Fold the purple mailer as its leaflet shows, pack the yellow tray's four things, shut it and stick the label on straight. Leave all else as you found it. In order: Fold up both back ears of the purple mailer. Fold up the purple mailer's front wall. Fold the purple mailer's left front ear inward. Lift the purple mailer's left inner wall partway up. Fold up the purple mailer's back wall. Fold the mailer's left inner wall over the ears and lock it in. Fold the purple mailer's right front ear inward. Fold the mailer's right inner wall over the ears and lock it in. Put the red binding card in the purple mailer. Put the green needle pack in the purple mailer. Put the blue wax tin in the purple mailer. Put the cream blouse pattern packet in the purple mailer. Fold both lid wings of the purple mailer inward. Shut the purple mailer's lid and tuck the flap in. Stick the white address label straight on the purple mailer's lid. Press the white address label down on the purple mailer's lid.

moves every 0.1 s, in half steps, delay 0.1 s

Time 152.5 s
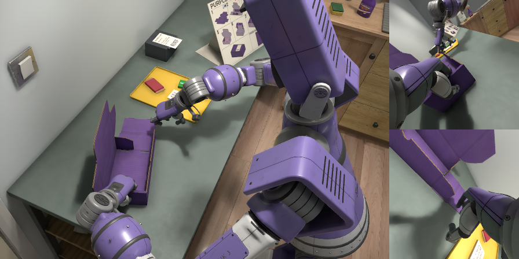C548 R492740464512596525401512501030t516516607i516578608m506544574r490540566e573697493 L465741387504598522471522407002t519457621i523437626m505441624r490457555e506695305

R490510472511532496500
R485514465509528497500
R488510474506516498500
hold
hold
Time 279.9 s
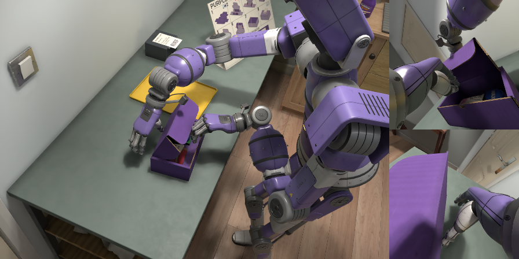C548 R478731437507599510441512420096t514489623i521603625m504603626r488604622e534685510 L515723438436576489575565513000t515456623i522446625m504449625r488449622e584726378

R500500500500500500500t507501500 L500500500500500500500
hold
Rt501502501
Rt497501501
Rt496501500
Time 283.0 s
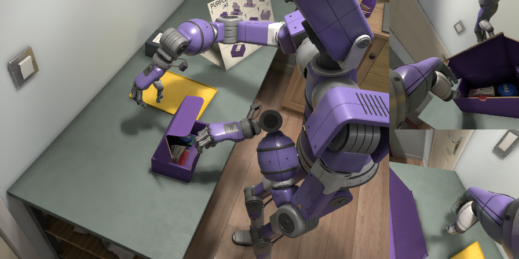C548 R476710465509599494407506464033t515520625i521567626m504569626r488571622e543678529 L521716423453588500586547519017t515469624i521437625m504437626r488437622e589725368

R526472562489532507500t500502499i500496499m500498499r500494500
R527476564489532509500t501512496i500491497m500495498
R529478567488532511500t500504500i500499500m500498500
R529480567488532511500t500509498i500496499m500498499
R528480562491530509500t501516495i500492497m500496498e564462547
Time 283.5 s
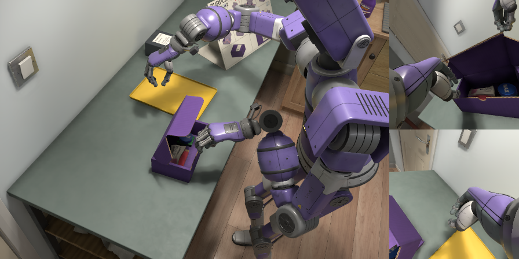C548 R483703481498598483400496493014t516532623i521560625m504562625r488563622e558674543 L522716423452588500586547519017t515469624i521437625m504437626r488437622e589725367

R519488537493518505500t500498500i500502500m500500501
R507496511498506502500t499493503i500506502m500502502
hold
Rm500501500
Rt500499500
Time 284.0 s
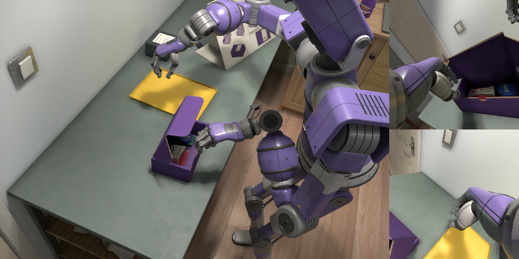C548 R486701488492598479400493504016t515531625i521562625m504562626r488563622e567668550 L521716423452588500586547519017t515469624i521437625m504437626r488437622e589725368

hold
R500502502
hold
R500500502
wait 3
B499502496
B497507486
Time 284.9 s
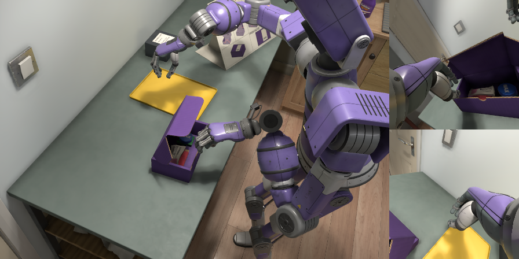C548 R486701488492598480400493504017t515531624i521562625m504562625r488563622e568668550 L522716423452588500586547519017t515469624i521437625m504437626r488437622e589725368

B495515471
B492522457
B490528446
B489532439
B488533436
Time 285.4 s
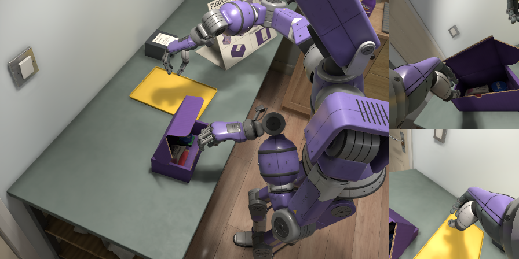C548 R497701494490598481402493516017t515531624i521562625m504562625r488563622e585668545 L524716425453588506588547509017t515469624i521437625m504437626r488437622e585725362

B488532437
B489530441
B491526448
B493520461
B496513475
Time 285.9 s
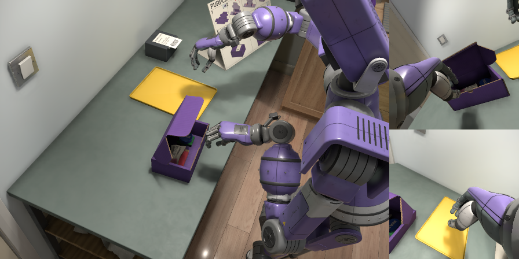C548 R519701501485598483408492538017t515531624i521562625m504562625r488563622e617668532 L531716428455588516588547489017t515469624i521437625m504437626r488437622e575725353

hold
hold
hold
hold
hold
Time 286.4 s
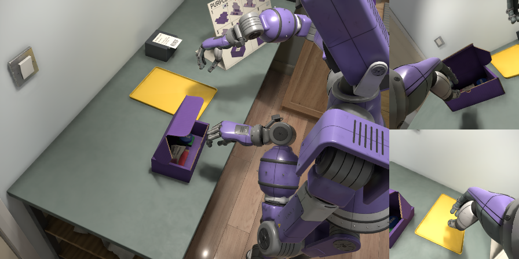C548 R523701502485598484409493542017t515531624i521562625m504562625r488563622e622668528 L532716429456588518587547485017t515469624i521437625m504437626r488437622e573725351

hold
hold
R500504498498502500500 L498502499502498500500
R498516484493510506500 L483510484510488498500
R496530468487520514500 L467520467519478493500
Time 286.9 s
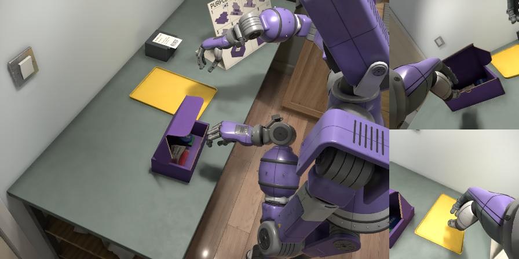C548 R523701502484597483410493543017t515531624i521562625m504562625r488563622e622669528 L531716428456588519588547487017t515469624i521437625m504437626r488437622e574725350

R496538462482526517500 L460524459525474492500
R496538462482526517500 L460524459525472492500
R496538460482526517500 L459524461525472492500e512496474
R498538459482526517500 L459524461525472492500e510496475
R499536457484526519500 L459522459525472492500e513496478
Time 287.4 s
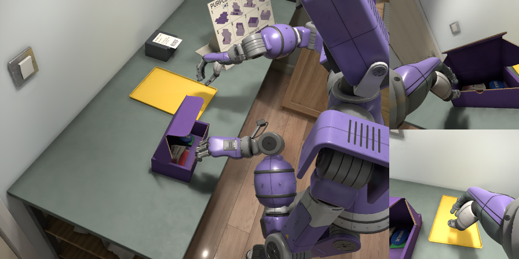C548 R521710492467591475422489562017t515531624i521562625m504562625r488563622e623677525 L522722419457586527590540516017t515469624i521437625m504437626r488437622e577725343

R501530456487526520500 L456518458525472494500e513496478
R509526454489528521500 L450510451528474495500e507492471
R513518455493528522500 L447494447531480498500e501488463
R521504451500526525500 L444466444530492505500e492478444
R521492453504522524500 L446444450525502510500e480470437
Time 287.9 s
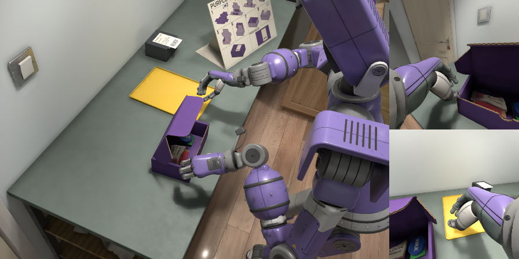C548 R523717479442578477445483582017t515531624i521562625m504562625r488563622e623696515 L508724405454579540585526546017t515469624i521437625m504437626r488437622e579721332

R501490463504516517500 L453448479517506510500
R474494472503510512500 L458466513510506508500
R456496482 L464486536
R455498487 L471496540
R471500493 L484500527
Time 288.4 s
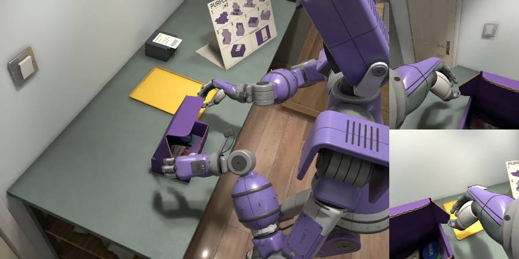C548 R519715471431571486456475586017t515531624i521562625m504562625r488563622e617706506 L497714405452571551585525546017t515469624i521437625m504437626r488437622e572720331

hold
R500498500
Rt500503500i500497500m500497500r500496500e497494505 Lt500498500i500502500m500503500r500503500
Rt500505500i500495500m500495500r500494500 Lt500496500i500504500m500506500r500505500
Ri500495500m500495500r500494500 Li500504500r500505500
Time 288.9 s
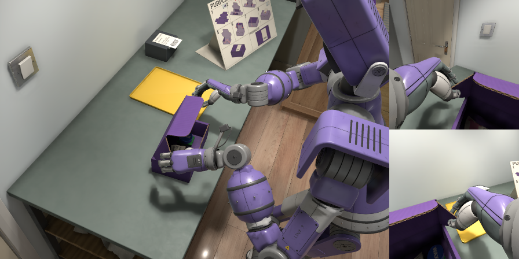C548 R516715470431571486456475586014t515532624i521561625m504561625r488561622e613706505 L495714408451571550585526546015t515468624i521438625m504438626r488438622e570721335

Rt500505500i500495500m500495500r500494500 Lt500496500i500505500m500506499r500506500
Rt500504500i500495500m500495500r500494500 Lt500497500i500505500m500506499r500506500
Rt500504500i500494500m500495500r500494500 Lt500497500i500505500m500505500r500506500
Rt500501500m500497500 Lt500496500i500505500m500504500r500504500
Rt501512496i500493497m500498499r500497499 Li500505500
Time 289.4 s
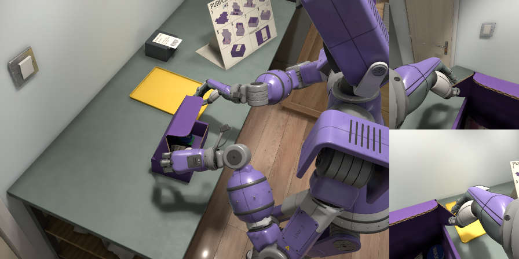C548 R516715471431571486456475586002t515537625i521555626m504554625r488552622e613706505 L495714408451571550585526546003t515463624i521445625m504447625r488447622e570721335

Rt503524490i499487494m500496497 Lt500495498i499503499r500504500
Rt504532484i498482491m501493496 Lt502483493i499509495m500505497
Rt503529485i498482491m501493496 Lt503472486i498515492m501508495
Rt503529485i496480490m501492495r500498500 Lt504471486i498516492m501509495
R500500498500500500500m500490496 Li499518491
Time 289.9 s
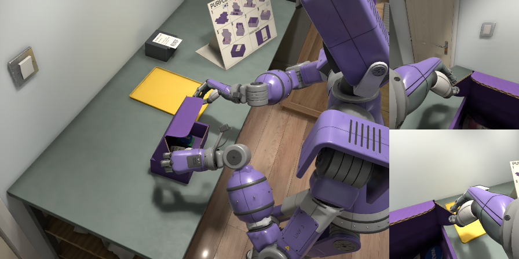C548 R515715471431571486456475586000t517541624i526553625m505553625r488550621e613706505 L495715408451571550585526546000t515460623i519447625m504449625r487452622e571721335

Ri494481491m500490495
Lt503473487i503518492r500501500
hold
hold
R502500483497508495500 L502500501500500494500
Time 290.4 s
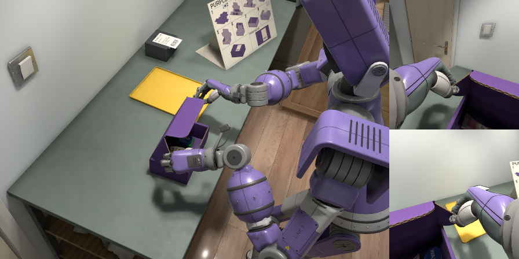C548 R515715470431571486457475586000t515541623i520553626m505553625r488548621e613706505 L495714408451571550585526546000t516460623i518447625m504448625r487452622e571721335

R506498466493518489500 L505500505501500487500
R501498454492524492500 L513500517503492487500e491510537
R498500453493524496500 L522502529504482493500e501518562
R497504455497514505500 L524502537504486501500t501473487i502520491
R494508462501504512500t502528486i500478490m500493497 L521506534504496509500
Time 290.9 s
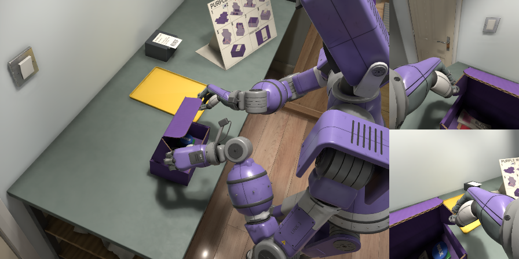C548 R516715462433574494471481594000t517541624i519555626m505550624r488548621e603715491 L498715412452573548583519553000t518460623i517445625m504451624r488453622e570724344

R503514470503500514500 L520514520506500515500t498473487i502520491m500504498
R512522481503498514500t498529486m500497499e523506500 L520524505508502515500t495473486
R519532487506496517500e538504511 L522532496508502516500t494473486m500501500
R523540492507496519500e547504513 L523538492507502519500
R524546496507496521500t496529485m500498498e549502512 L521544486507504521500t493474486i502523489
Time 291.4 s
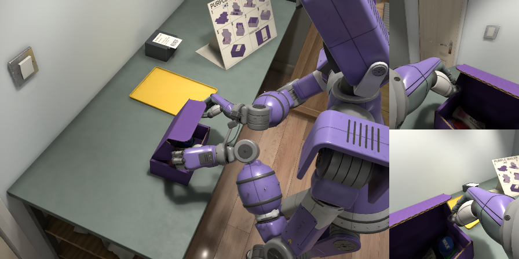C548 R518718458424565499476474593000t520541624i519557627m505548623r488548621e607716490 L502718414443565550578526556000t520459623i518444626m504452623r488453622e578724341

R521544501507496519500 L517544485509504520500
R512530499503496512500 L510530491505504513500
R505514497t496528486i499475488
hold
R500504498i499477489m500497499 Lt493473486i501521490
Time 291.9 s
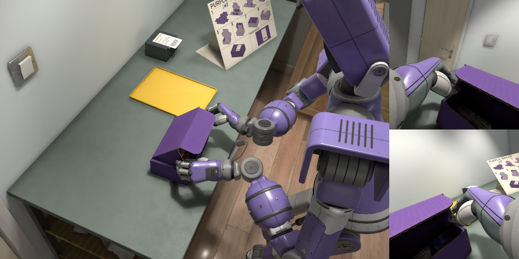C548 R522726458416554501480466592000t519541624i521556627m505549623r488548621e615717491 L504725411435554553575534557000t518460624i519445625m504452624r488453622e586722333

Rt494526487i498479490m500499500 Lt492476488i501519492m500502499
Rt492519491i498483493m499502501 L500504502t490482492i501515494m500500499
R500502500500496500500t491515494i498485495m499503502 L502504500t491487494i502513495m500499500
Rt491511495i499487495m500501500 L501504498t493490496i503511496m500499501
R500502502t493509497i501488496 Lt495492497i501508497m500498501
R500502502t494509496i500489496 L507504504500500500500t497497499i499502499m500499500
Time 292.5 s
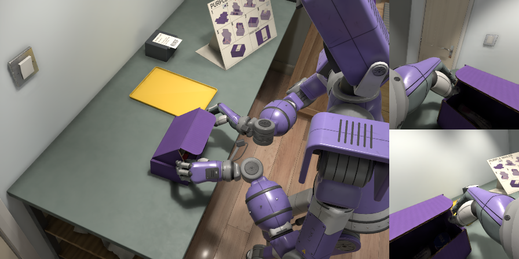C548 R522726459415553500479467592000t518539624i521556626m504550624r488548621e616717492 L505726410435554554575534557000t518462624i520445626m504450625r488453622e587722332

R500500502t494509497i499491497m500501501 L515506509500502500500t499499499i499499500m500501499r500499500
R500500500500500500500t494508497 L512506505496508501500t499500499i499499500m500500499r500498500
R498500499498502500500i500492497 L501504498492512502500t499501500i499500500m500498500r500498500
R498500499496504501500t495507497 L496502493492514502500t499502500i499500499m500497500r500498500
R500500498496506501500 L496500491492514502500t499506500i499497499m500492500r500493500e478482464
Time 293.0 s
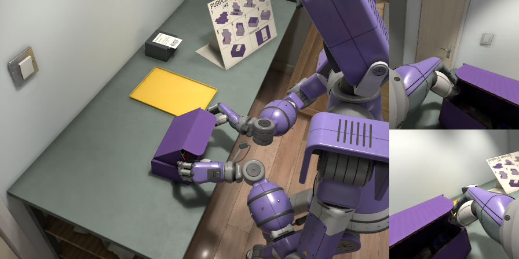C548 R522726459415553501480468593000t517538625i521556626m505551624r488548621e616717492 L506727411437555555577536552003t518463624i518440626m504449624r487451622e587722330

R500500498496506501500i500493498m500501500 L498500490493514504500t498512500i501490499m500488501r500480501e478482464
R500498500496506501500i500494498 L501498487492512502500t497506500i502497499m500494501r500493499e485480465
R500498500494508501500t496508498 L517488471489508497500t498506500i502496500m500492501r500492499e497474457
R500498500494510500500 L529482451485502491500t499508500i502494500m500490500r500491499e503464448
R500502502494510500500i500497499 L504498429480500487500t498506499m500490500r500490500e488454437
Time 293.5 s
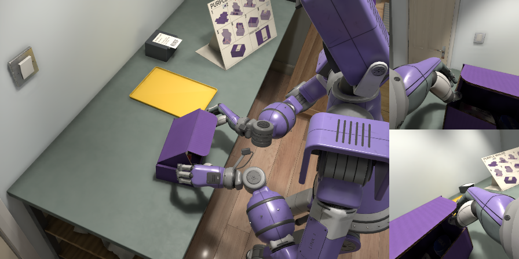C548 R522726458415552504487472595002t516536625i521553625m504552624r488548621e615719488 L509725406443560556582540541026t516476625i520434625m504437625r487437621e583716321

R500500498494508500500i500496499 L469514427476502486500t499504500e463446437
R500500498498506499500 L453500454473508484500t500499500e435450457
Ri500495498 L452470490476516479500
L459450519479522476500
L466440536481526474500
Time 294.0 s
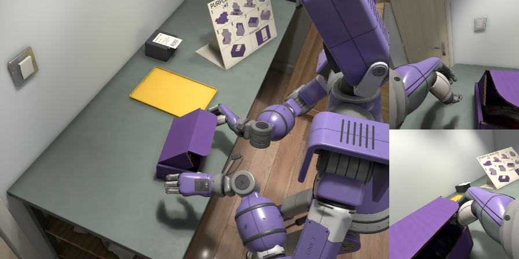C548 R522726459416553507492475596000t515538625i521554626m504552624r487549622e614720485 L500722395461580545592532523035t515478624i521428625m504428625r487428622e566702308

L467438541481526476500
L467438541483526475500
L473440546482526478500
L485440553480526480500
L506448564477526489500e417478579
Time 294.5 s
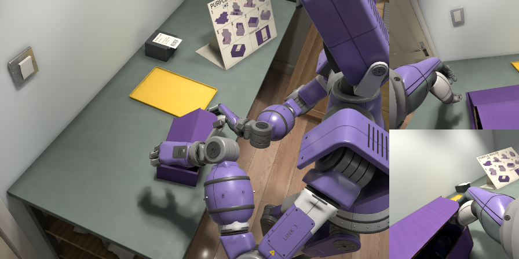C548 R522726459416553507492475596000t515538625i521555626m504552624r487549622e614720485 L494706407489593536599513496035t515478624i521428625m504428625r487428622e541696322

L529460573474526503500
L551476578472522513500
L565486578472518520500
Rt497507498r501498499 L574492578473518523500
L568494571477516522500
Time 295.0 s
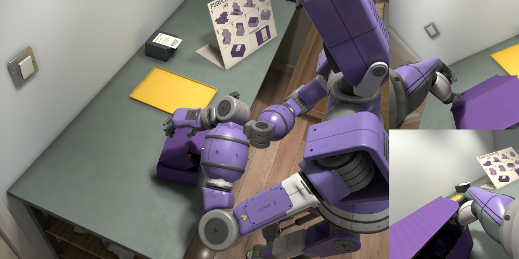C548 R522726459416553507492475596000t515538625i521555626m504552624r487549622e614720485 L507700426482598513594521473035t515478624i521428625m504428625r487428622e528695348

L542496543486510512500
L517498516495504503500
hold
hold
hold
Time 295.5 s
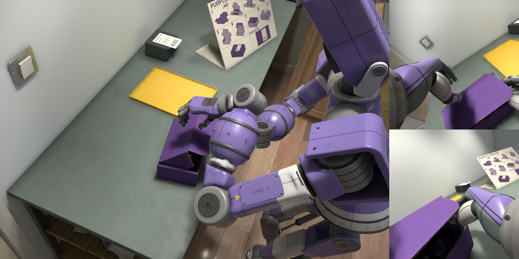C548 R522726459416553507492475596000t515538625i522555626m504552624r488549622e614720485 L512699432477597508591524467035t515478624i521428625m504428625r487428622e526694356

L500500500500500500500
Rt498514494i499491497m500498499r500497499 L504510501500494502500e499500502
Rt500525489i498485494m500495497r500496498 L516524504501486504500e479468505
R501502498502492500500t500512496i499493498m500498499r500498499 L517532504501482506500e460434504
R503502497506480499500t500499501i501500500m500502501r501500500 L510534499501484506500e462430504
R505504495508470498500t500498501i501501500m500503501r500501500 L506526499501490504500e477454506
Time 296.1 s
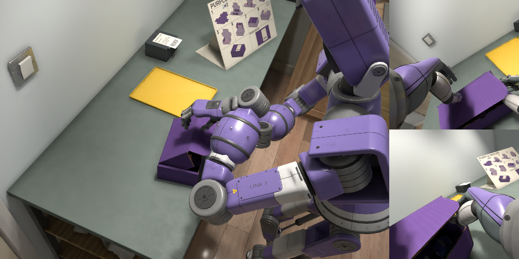C548 R522726458415553504488474596000t516539625i520555626m504550624r487549622e615719488 L515704432473596507593528477035t515478624i521428625m504428625r487428622e520684357

R504504493508466498500t499497500i501502499m500503500r500503500 L502512500500496502500e491480504
R503502497510470498500t499498499i500502499m500503500r500503500
R505502503510476498500t499497499i500502499m500504500r500503500
R504500507510482498500t499492499i500507499m500509501r500511500 L500500500
R502500510510484498500t499489499i500511499m500512501r500515501
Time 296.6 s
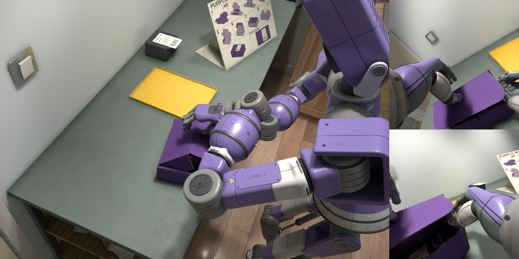C548 R523727457418556487464466587009t516533625i521559625m504555624r488552622e620712500 L515707432471596506593529480035t515478624i521428625m504428625r487428622e519682358

R501500512510484498500t499490499i500508500r500512500
R501500510510484498500t500497500i500503501r500507500
R515492511507484494500t500498500i500502500m500505500r500506499e511466536
R538478513503486489500t500494500i500507500m500510500r500510500e522456544
R534472526504486483500t500488500i500513500m500514500r500511500e522440552
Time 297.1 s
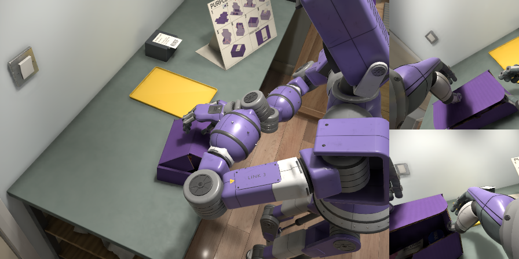C548 R524726459422559481452462579029t515524624i522568625m504567625r488567622e622706507 L515707432471596506593529480035t515478624i521428625m504428625r487428622e519682358

R504478547506482474500t500484500i499517500m500516500r500513501e509424560
R477484555510476473500t500484500i499516500m500516500r500515500e496416559
R469486549512472476500r500513500
R468486535514472482500
R467488525517470485500
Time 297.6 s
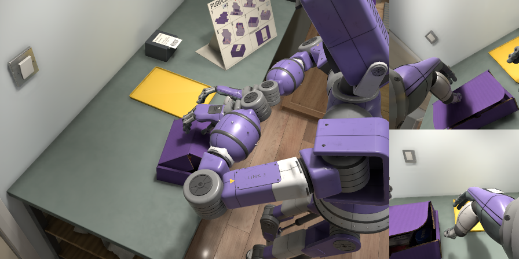C548 R525721471442577472429469563072t515504624i521590625m504590625r488590622e623684522 L515707432472596506594529480035t515478624i521428625m504428625r487428622e519682358

R467492517518468489500
R466490513518468491500
R467492508519468493500
R466492505519468495500
R467494500519468495500
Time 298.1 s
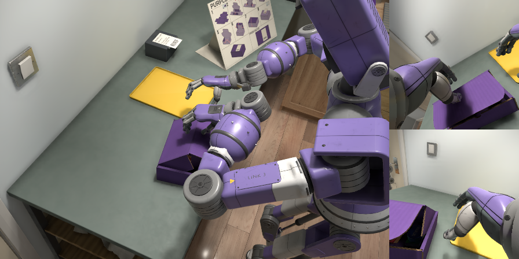C548 R517719474456585471413468537073t515503624i521591625m504591625r488591622e619677525 L515707432471596506593529480035t515478624i521428625m504428625r487428622e519682358

R467494498519466495500
R467494498519466495500
R467494498519468495500e457464503
R468494496520466497500
R468494496518466497500
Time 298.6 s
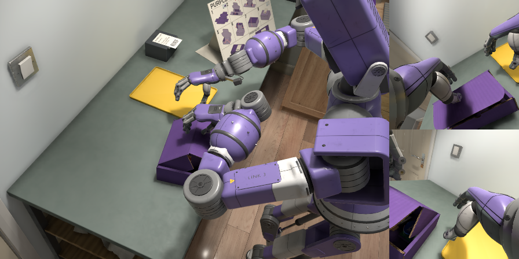C548 R508718474470592476405469499073t515503624i521591625m504591625r488591622e607668526 L515706432471596506593529480035t515478624i521428625m504428625r487428622e519681357

R470498495517468496500
R467496494519466495500
R469498491517466496500
R468498488517466496500
R472500487517466494500
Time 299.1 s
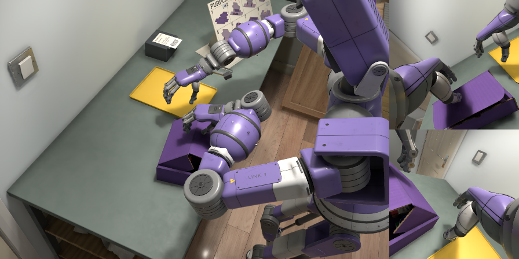C548 R500717473478596483409474468074t515503624i521591625m504591625r488591622e596660525 L515707432471596506593529480035t515478624i521428625m504428625r487428622e519681357

R471502483515464494500
R472506478513464495500
R470506473513464493500
R473508468510464491500
R476514461508464490500
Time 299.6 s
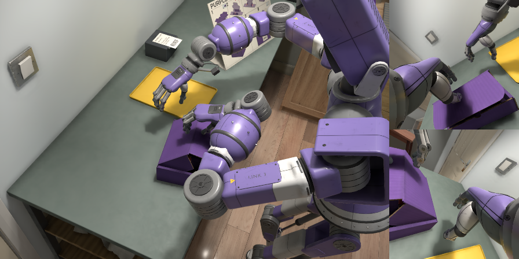C548 R492718467490599492425487435074t515503624i521591625m504591625r488591622e579659516 L515707432471596506593529480035t515478624i521428625m504428625r487428622e519681357

R477520450505464488500
R479524441503466487500
R481530433500466485500
R480532429500464484500
R480532429500466484500
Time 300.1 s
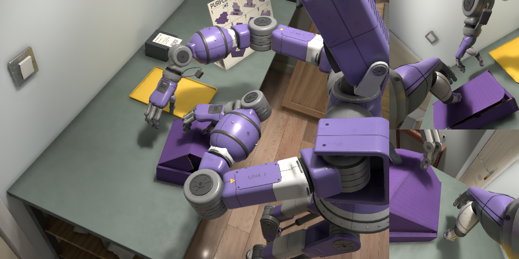C548 R487724454503600493446495416074t515503624i521591625m504591625r488591622e565665502 L515707432471596506593529480035t515478624i521428625m504428625r487428622e519681357

R481528433500470485500
R485526442499474488500
R492514467500486494500
hold
hold
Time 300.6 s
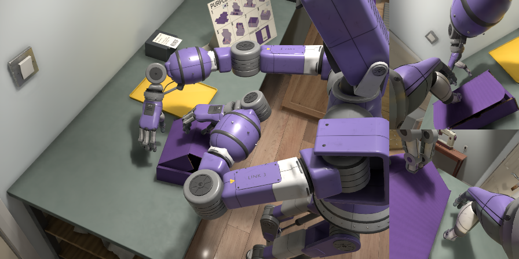C548 R484730438517598495469500405074t515503624i521591625m504591625r488591622e551669475 L515707432471596506593529480035t515478624i521428625m504428625r487428622e519681357

R499500504500500500500
hold
R500500498
hold
hold
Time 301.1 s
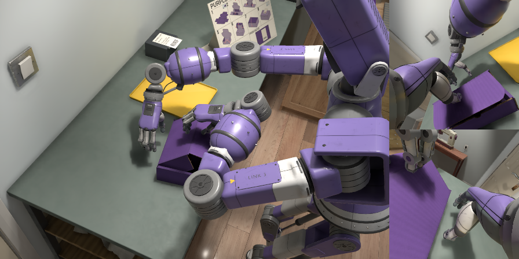C548 R484730438517598495469500405074t515503624i521591625m504591625r488591622e551669474 L515707432471596506593529480035t515478624i521428625m504428625r487428622e519681357

R503506497 L506500500500500502500e493486504
R510512491500498500500 L512504497501500506500e484462508
R515516488500496500500 L514506497501500506500e480450511
R515516488500494500500e505502511 L513506495501500506500e483450513
R513510493e502500508 L509510496502500508500e490468511
